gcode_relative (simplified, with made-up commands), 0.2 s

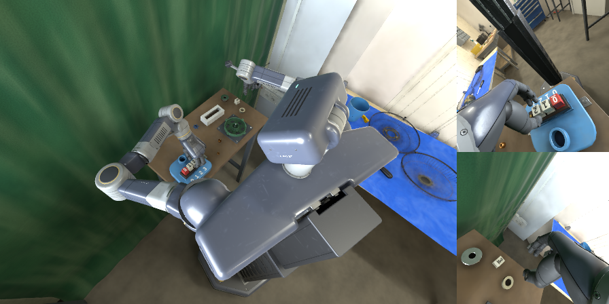R 576 -324 123, 0 0 -100, 40 -91 0, 36, tips 15 21 124, 24 72 125, 6 73 125, -10 40 66, -22 39 59. L 366 104 84, -1 -1 -100, 94 34 -1, 28, tips 15 -25 124, 24 -67 125, 6 -68 125, -10 -43 56, -22 -41 51. Base. Camera -63 297 956, 39 -34 -86, -53 -84 9

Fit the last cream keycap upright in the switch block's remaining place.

T1 G91 G1 X21.7 Y11.9 Z-11.2 A0.1 B0.2 C-8.0 S37.0
T2 G91 G1 X-3.0 Y18.2 Z22.9 A0.2 B-0.3 C6.0 S39.3
T2 M100 (thumb) -0.1 -0.9 0.0
T2 M100 (ring) 0.0 0.5 3.6
T2 M100 (little) 0.9 1.2 2.6
